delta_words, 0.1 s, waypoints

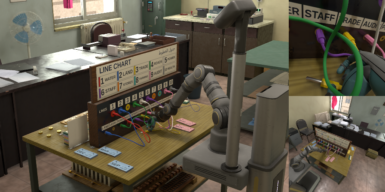R 13 928 2109, -48 87 -12, -24 0 97, 15, tips 14 20 90, 14 59 91, 5 36 62. Base. Camera 942, 0 32 95, 100 1 0

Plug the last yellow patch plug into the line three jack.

R down 7 near 2 tipaway 0 open 1t499500500i500501500m500500500 B500500500
